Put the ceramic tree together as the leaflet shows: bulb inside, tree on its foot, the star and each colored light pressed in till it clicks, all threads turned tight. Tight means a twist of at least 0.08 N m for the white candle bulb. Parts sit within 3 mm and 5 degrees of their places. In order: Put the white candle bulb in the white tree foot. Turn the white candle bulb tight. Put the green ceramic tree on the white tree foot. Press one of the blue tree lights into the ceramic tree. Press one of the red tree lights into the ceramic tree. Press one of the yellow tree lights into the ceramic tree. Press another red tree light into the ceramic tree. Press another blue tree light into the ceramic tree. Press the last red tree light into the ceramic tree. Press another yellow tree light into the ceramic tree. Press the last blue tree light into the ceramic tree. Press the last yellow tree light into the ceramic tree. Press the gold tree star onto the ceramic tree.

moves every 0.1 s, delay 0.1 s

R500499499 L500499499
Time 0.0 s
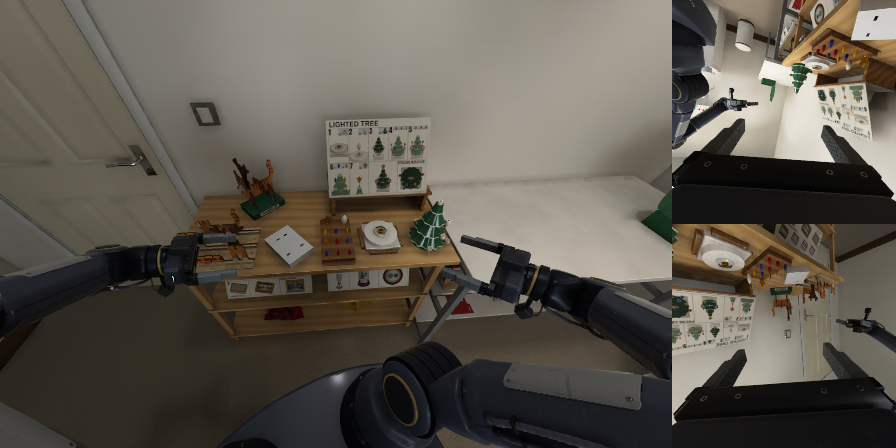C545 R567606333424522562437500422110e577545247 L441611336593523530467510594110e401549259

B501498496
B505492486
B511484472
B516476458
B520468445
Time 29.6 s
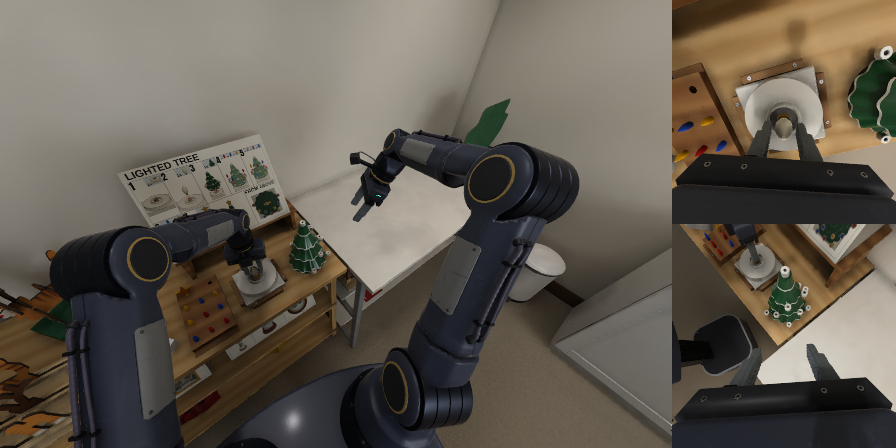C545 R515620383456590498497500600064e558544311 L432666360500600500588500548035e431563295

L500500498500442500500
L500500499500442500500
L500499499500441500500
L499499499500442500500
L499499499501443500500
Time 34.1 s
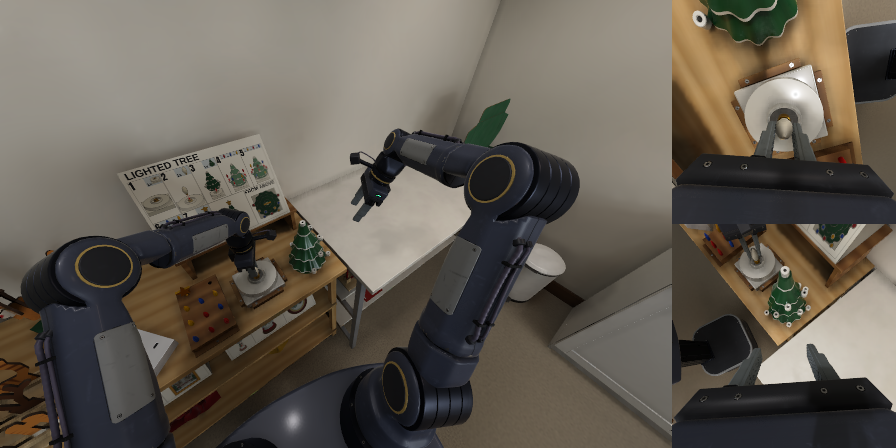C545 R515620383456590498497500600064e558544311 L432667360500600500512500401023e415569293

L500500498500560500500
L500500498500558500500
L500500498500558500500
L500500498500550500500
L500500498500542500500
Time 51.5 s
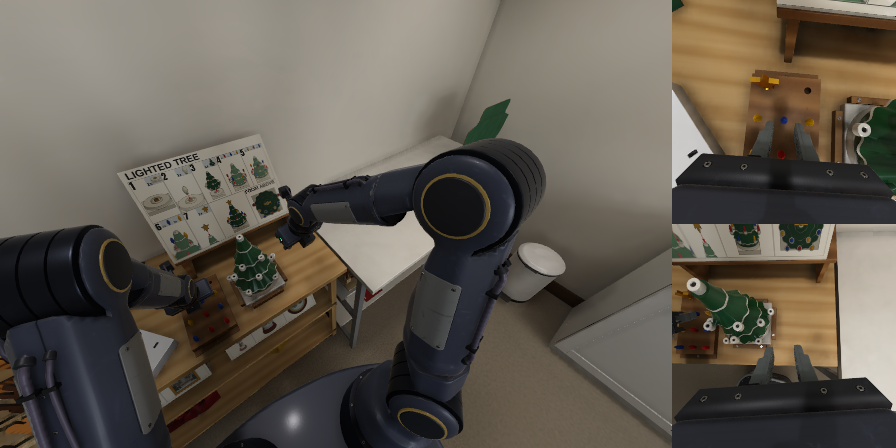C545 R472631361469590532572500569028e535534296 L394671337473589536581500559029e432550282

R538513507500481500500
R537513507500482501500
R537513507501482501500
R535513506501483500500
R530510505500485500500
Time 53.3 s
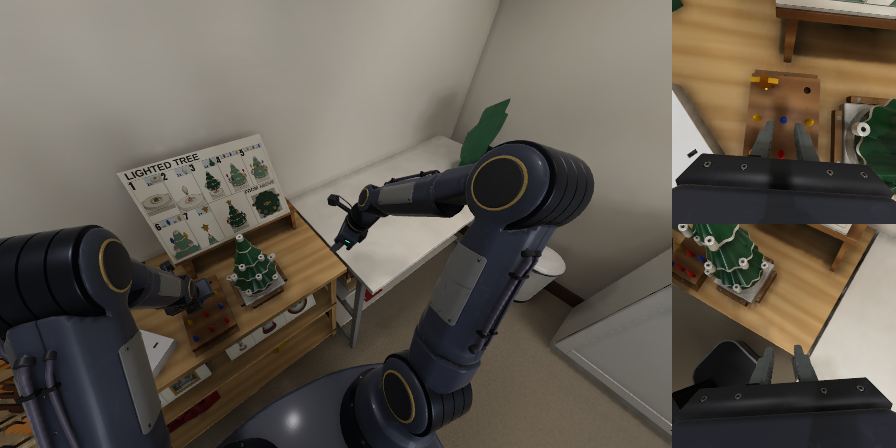C545 R500641367457589514532500595028e555540305 L394670337473589536581500559029e432550282

L497506502
L495513505
L494517506
L495515505
L497509503
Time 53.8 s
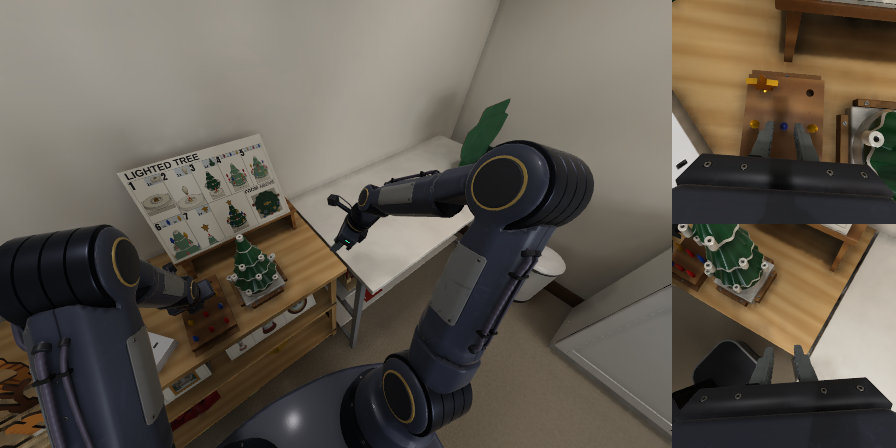C545 R500641367457589514532500595028e555540305 L392676339473589536581500559029e430554286

hold
hold
L500499499501499500471
L500499499
L500499499500500500500
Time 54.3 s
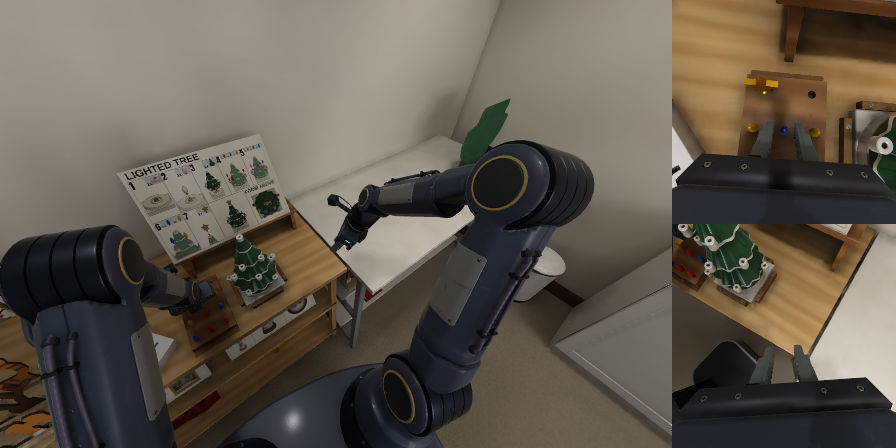C545 R500641367457589514532500595028e555540305 L391677340473589537580500560029e429556288

hold
hold
hold
L500498499
L500493499
L501487499
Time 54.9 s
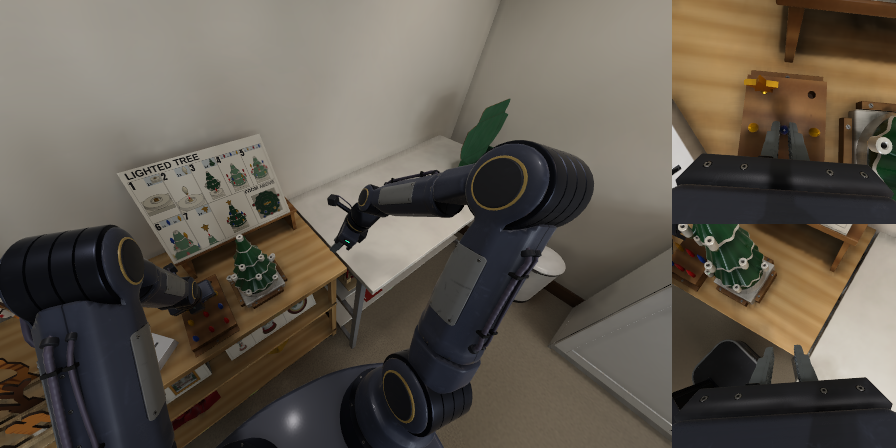C545 R500641367457589514532500595028e555540305 L391677340473589537580500559012e429556288

L506482498500501500500
L513479497500503500500
L525477495500506500500
L535476494500508500500
L542477494500510500500
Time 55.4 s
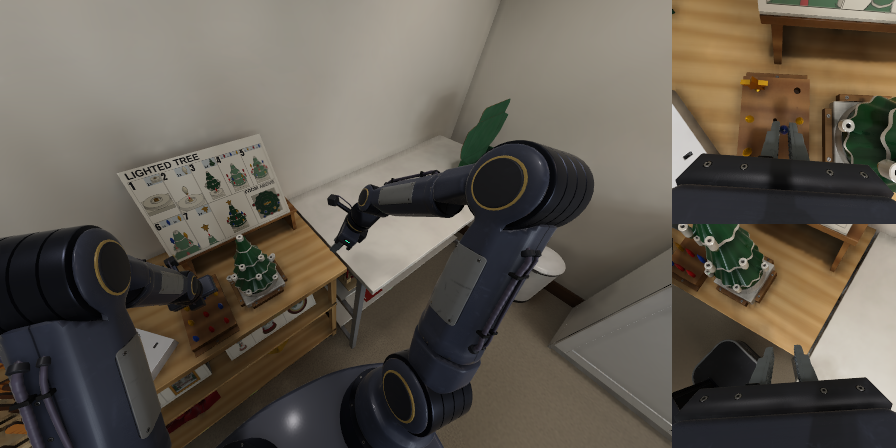C545 R500641367457589514532500595028e555540305 L399667338475589538584500554012e433549281

L544480494500511500500
L546483496500512500500
L547486499500512500500
L542492504500510500500
L536497509500509500500
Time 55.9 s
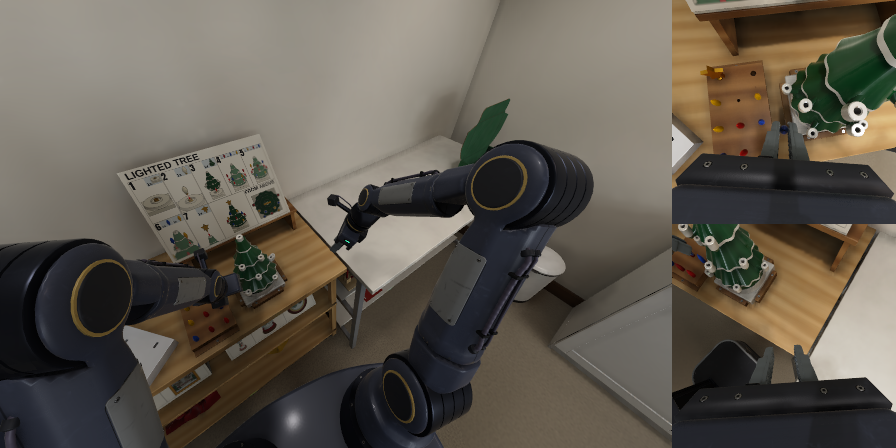C545 R499641367457589514532500595028e555540305 L422658337483589543593500536012e444541271

L526502510500507500500
L516504508500504499500
L507503504
L502500501
hold
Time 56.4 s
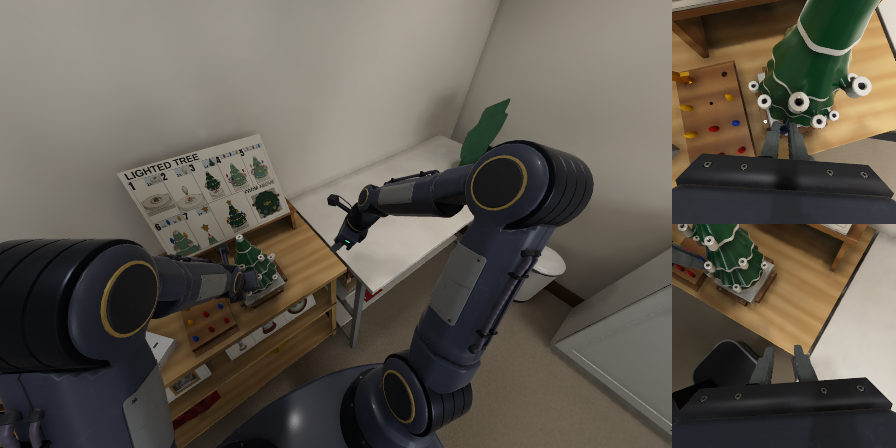C545 R499641367457589514532500595028e555540305 L432659341487589543596500529012e449542272

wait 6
L499500499
L499502499
L499504499
L500505499
L500505498
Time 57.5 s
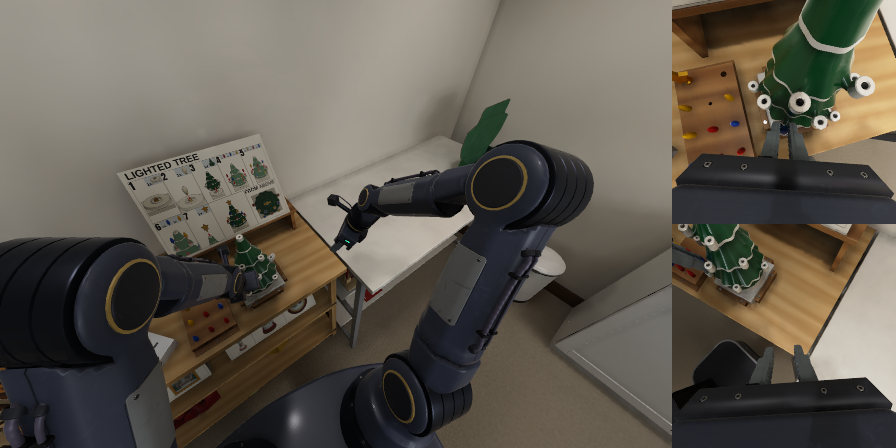C545 R499641367457589514532500595028e555540305 L432660342487589544596500529012e448542273

L500505498
L500505499
L500507499
L500507499
L500508499
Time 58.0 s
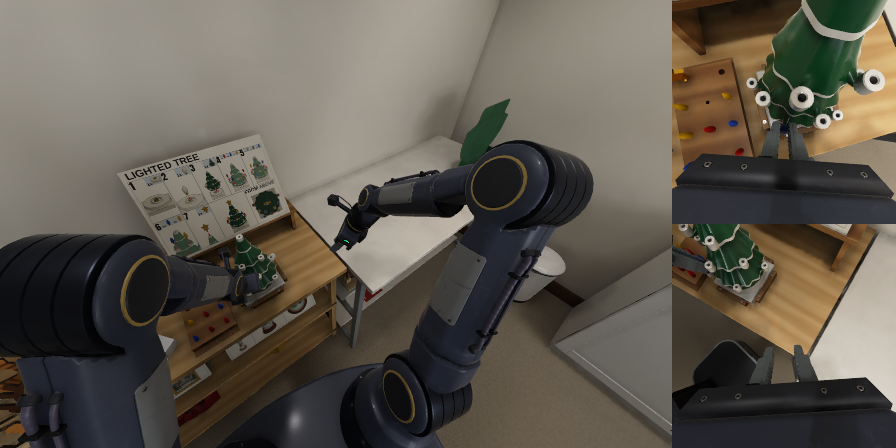C545 R499641367457589514532500595028e554540306 L432662342487589544596500529012e449544275

L500508499
hold
L500499499
hold
hold
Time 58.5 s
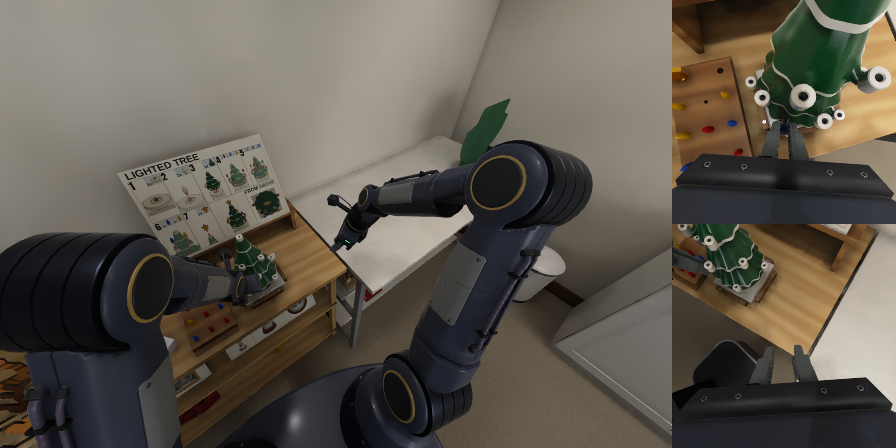C545 R499642367457589514532500595028e554540305 L432663341487589544596500529012e449544276

hold
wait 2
L500500499500501500514
hold
L500500499500500500500
hold
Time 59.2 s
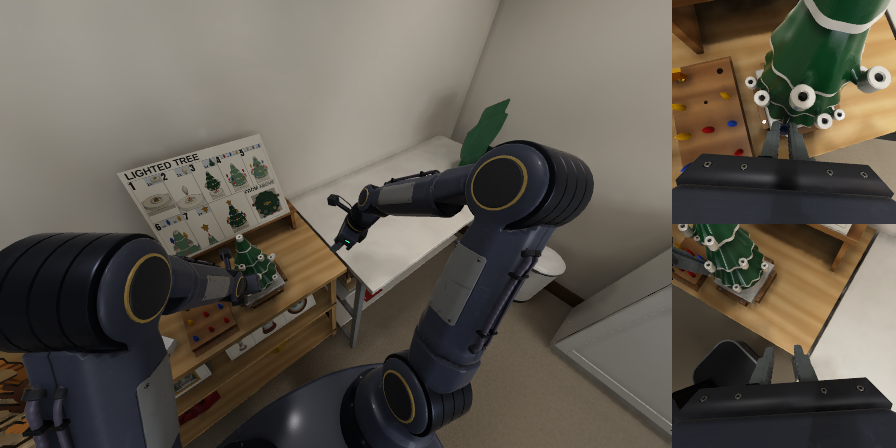C545 R499641367457589514532500595028e555540305 L432663341487589544596500528012e449544276

hold
L500499499
L500495497
L501488493
L500482489500502500500
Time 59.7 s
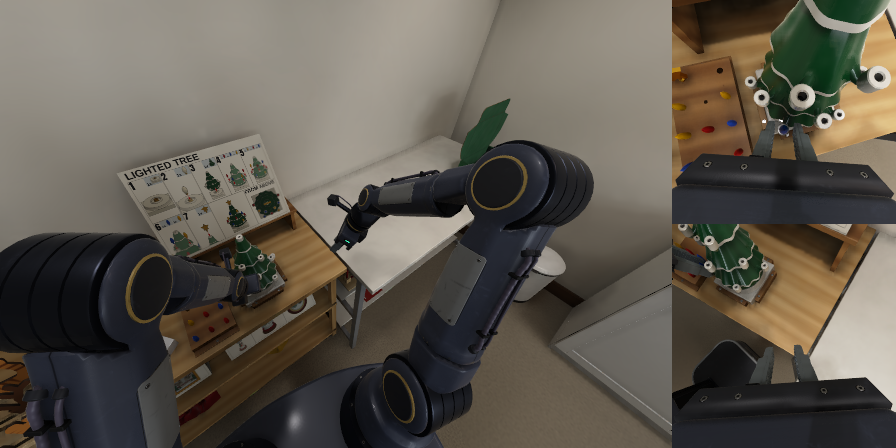C545 R499641367457589514532500595028e555540305 L432663341487589543596500529026e449544275

L496480485500505500500
L489483483500509500503
L480492483499514500500
L473501485499518500500
L470507487499519500500
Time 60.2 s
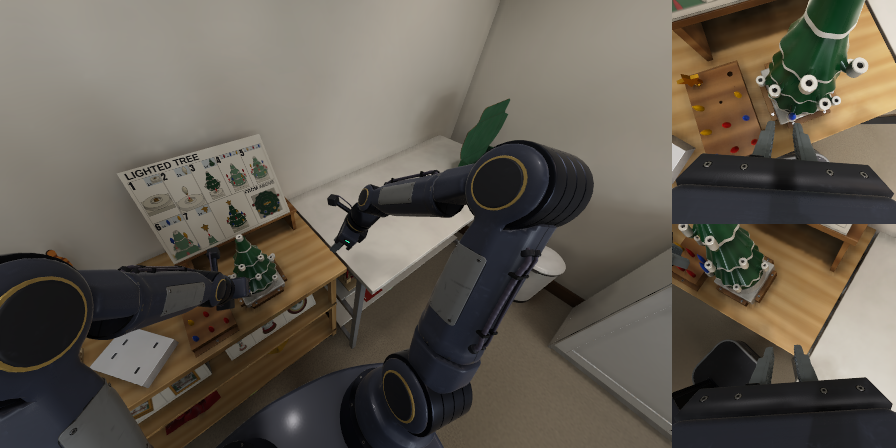C545 R499641367457589514532500595028e554540305 L428655334493589544599500516026e437538264

L470509488499519500500e440512486
L470510489499519500500e445516486
L469512489499520500500e446520485
L468514490499520500500e450523485
L470516491500518500500e455525486
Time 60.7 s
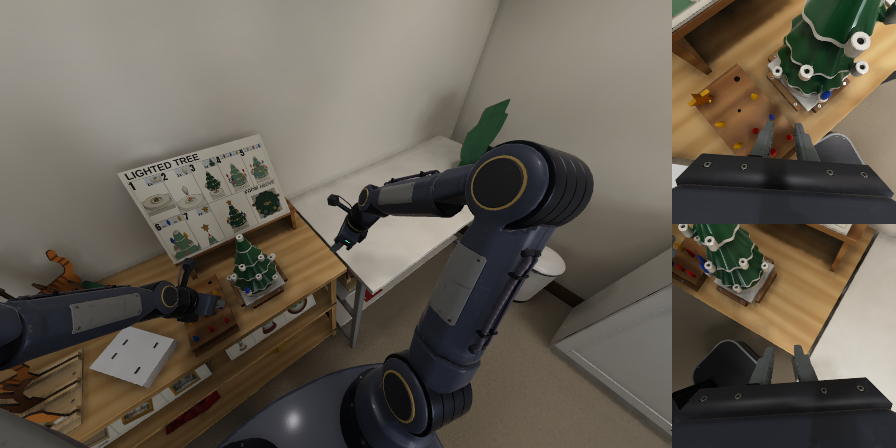C545 R500641367457589514532500595028e555540305 L413660329508590542598500480029e407545256

L473517492500517500500
L478517494500515500500
L484515496500511500500
L491510498500506500500
hold
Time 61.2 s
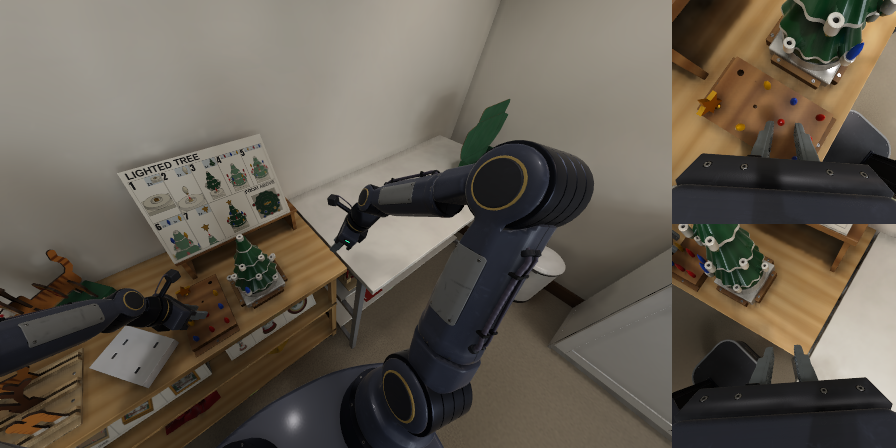C545 R500641367457589514532500595028e555540305 L400669326520590538589500454029e388557251

hold
L501500499
hold
hold
hold
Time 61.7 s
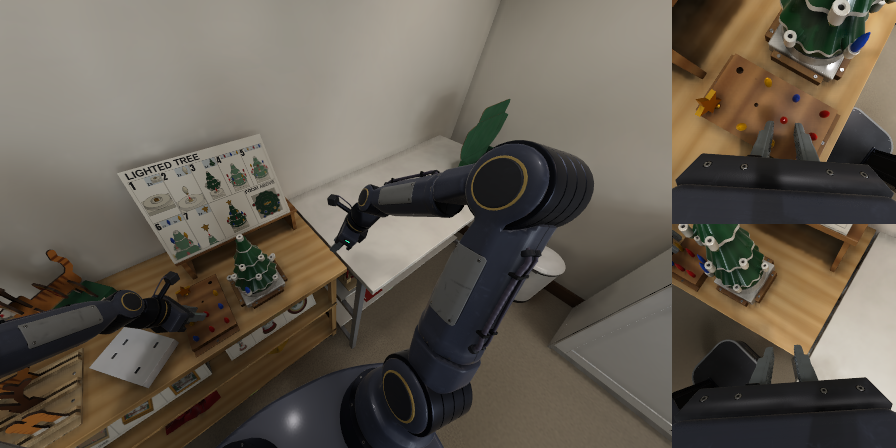C545 R500641367457589514532500595028e555540305 L399670325520590537588500452029e387558251

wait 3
L502506503
L504514506
L505517507
L503515506
L502509503
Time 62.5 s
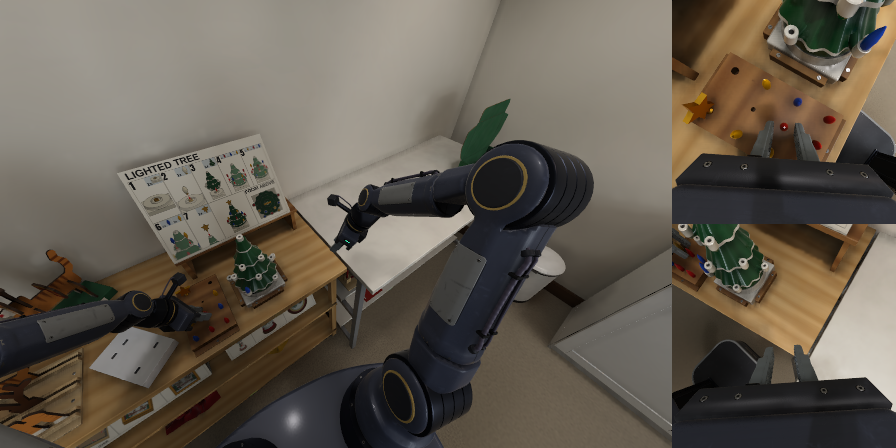C545 R500641367457589514532500595028e555540305 L400676328521590537588500452029e386561256

hold
hold
L501499499500500501471
hold
hold
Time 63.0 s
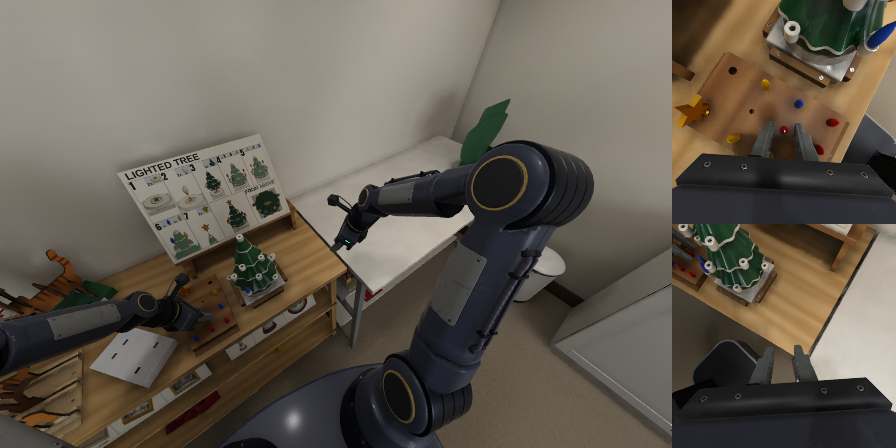C545 R500641367457589514532500595028e555540305 L401677329520591537588501452029e386563258

hold
hold
hold
L500498499
L500493499
L501486500500501500500
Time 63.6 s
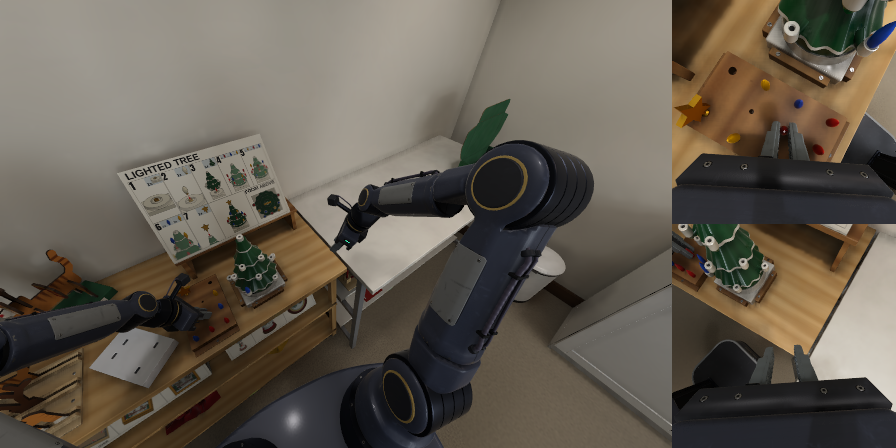C545 R500641367457589514532500595028e555540305 L401677329520591537588501452012e386563258

L503480506500503500500
L506478514500507500500
L510477523500511500500
L513478529500515500500
L515477531500517499500
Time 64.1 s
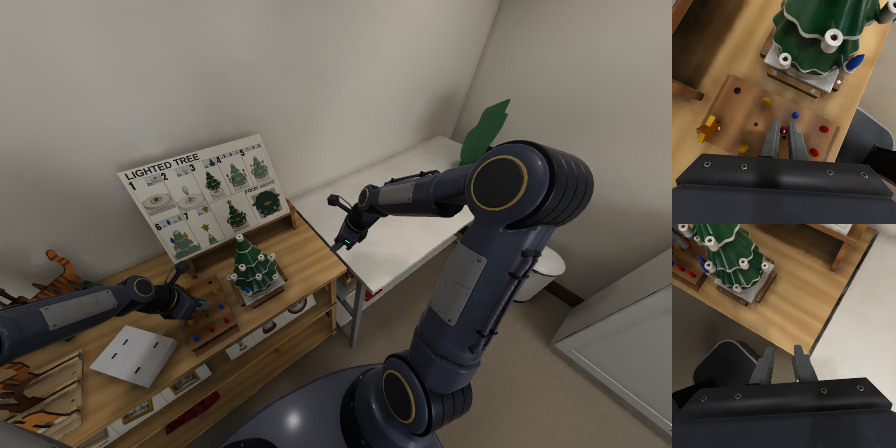C545 R500641367457589514532500595028e555540305 L403668334523591535583501444012e388560257

L517477531500517499500
L518482530500516500500
L519489527500514500500
L516496521501510500500
L511501513501505500500
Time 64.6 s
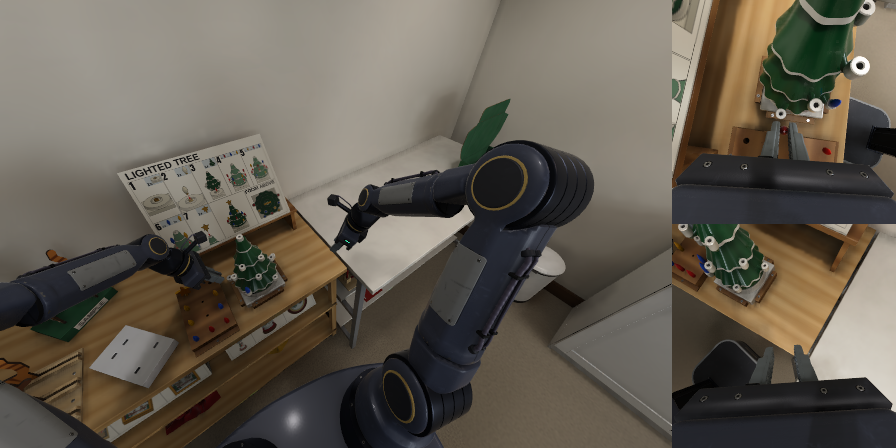C545 R500641367457589514532500595028e555540305 L411658350533591526563500422012e389565267

L506501506
L503500502500501500500
hold
hold
L500499499
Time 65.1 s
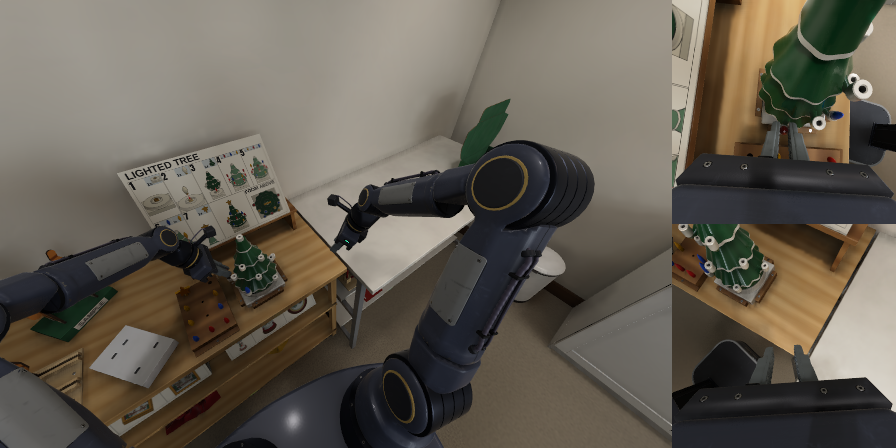C545 R500641367457589514532500595028e555540305 L414659354534591525559500419012e390567271

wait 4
L500500499
L500502499
L500504499
L500505499
L500505499
L500506498
L501505498
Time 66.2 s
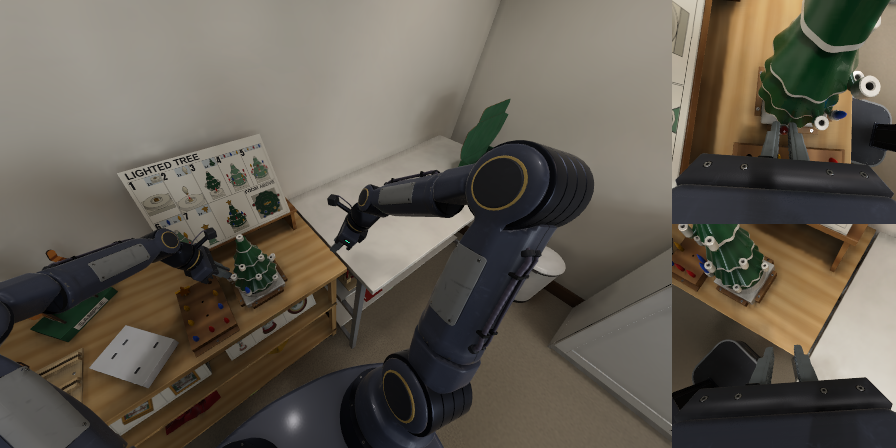C545 R500641367457589514532500595028e555540305 L414661354534591525559500419012e389568272

L501506498
L501507498
L501508498
L501509498
hold
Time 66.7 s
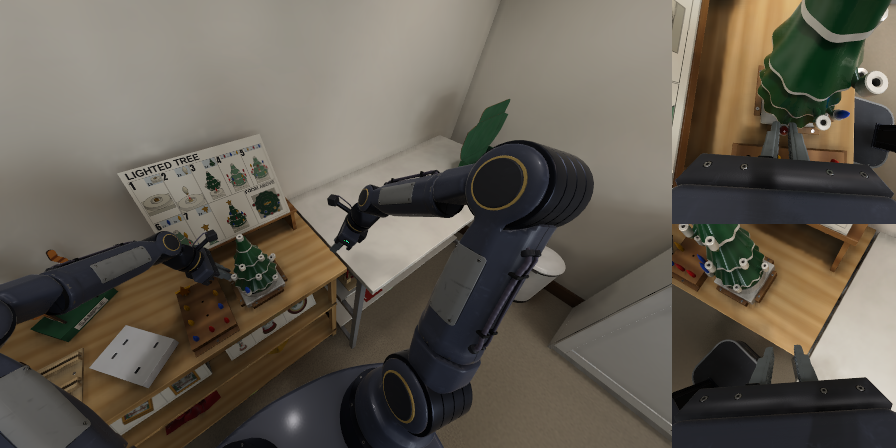C545 R500641367457589514532500595028e555540305 L414663354534590526559501419012e389569272

hold
L501503498
L501501498499500500514
hold
hold
hold
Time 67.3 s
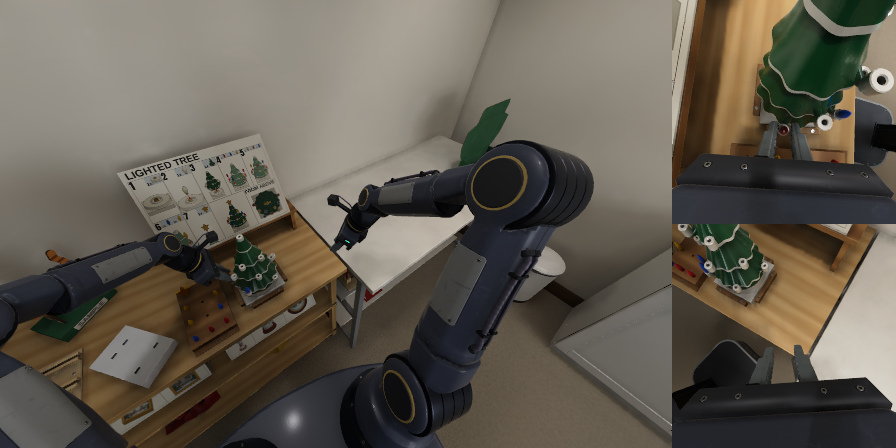C545 R500641367457589514532500595028e555540305 L414664354534591525559500419025e389569272

R499499498 L500498499
R493501495 L497491497
R485502490500499500500 L493484494
R474504483500498500500 L488480487500496500500
R466505477500497500500 L483480480500492500503
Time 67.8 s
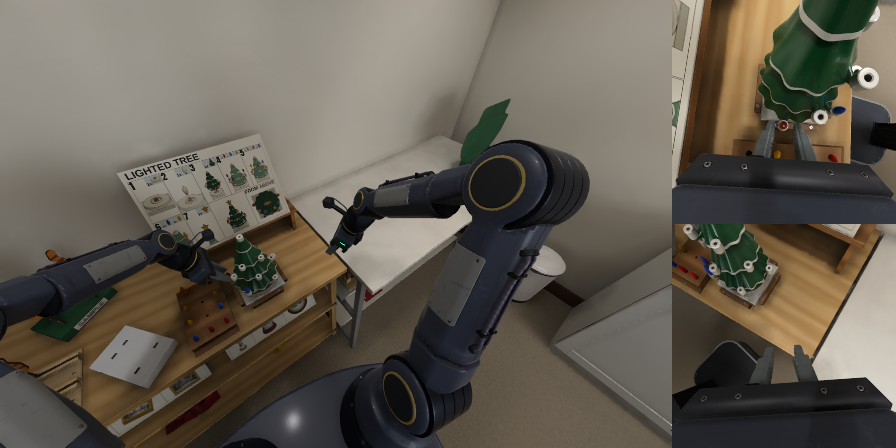C545 R495642364457589514531500595028e554540305 L412660352534591525559500420026e389568270

R458506473500496500500 L477484472501487500500
R454507471500495501500 L473489466501483500500
R453508470500495501500 L472493462500481500500
R453508470501495501500 L473495462500481500500
R453508471501494501500 L473497462500480500500
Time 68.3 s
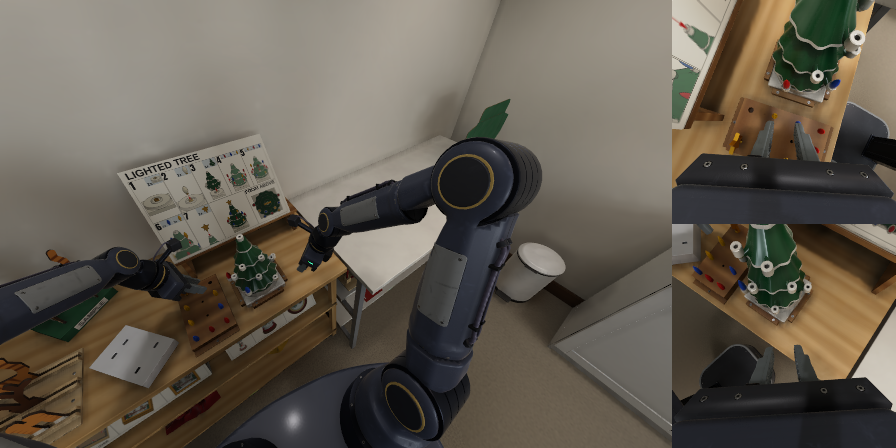C545 R473646351455589510524501597028e545540309 L400653337526590534579501439029e390557254

R454509471500494501500 L473498463500480500500
R454510473500494501500 L474498463500481499500
R453510473500494501500 L474498463500481499500
R453511473500494501500 L473498462500481500500
R454512475500494501500 L474497463500481501500
